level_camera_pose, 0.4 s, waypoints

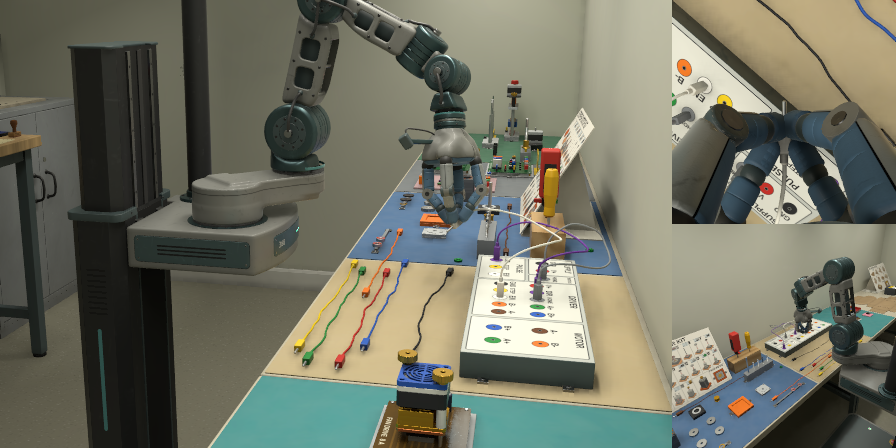R 221 370 1544, 4 95 -30, 35 27 90, 6, tips 0 -8 157, 10 0 157, 0 18 156, -17 0 156. Base. Camera 525, 0 24 97, 100 -1 0
R555593636504595470535527590006t500500500i500500500m500500500r500500500 B500500500

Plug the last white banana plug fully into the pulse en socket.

R561593635521595476554509584000t500516490i475500483m500479488r521500488
